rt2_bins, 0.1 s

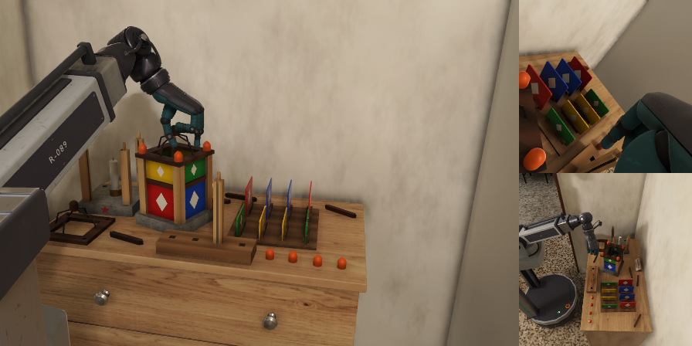R 538 -262 1202, 0 1 -100, 13 -99 -1, 17, tips 15 23 122, 15 73 123, 6 36 87, -9 31 78, -18 32 70. Base. Camera -509 -372 1492, 94 -5 -33, -4 -100 3

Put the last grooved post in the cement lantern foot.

0 120 116 126 128 128 115 208 128 128 128 128 128 128 128 128 128 128 128 128 128 128 128 128 128 128
